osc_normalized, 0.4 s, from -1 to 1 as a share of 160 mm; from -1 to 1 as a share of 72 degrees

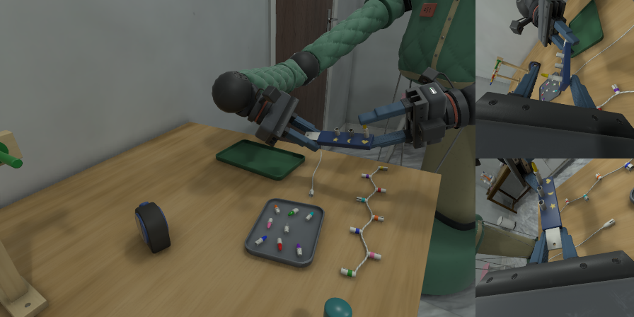R 752 323 865, -75 45 -49, 66 60 -46, 22. L 692 407 907, 86 -41 -31, -42 -21 -89, 58. Camera 1061 847 1132, -22 -86 -46, -96 27 -6

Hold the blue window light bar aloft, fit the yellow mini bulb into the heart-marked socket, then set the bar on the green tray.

[0.000, 0.000, 0.000, 0.000, 0.000, 0.000, 1.00, -0.006, -0.009, -0.013, 0.000, 0.000, 0.000, 0.06]
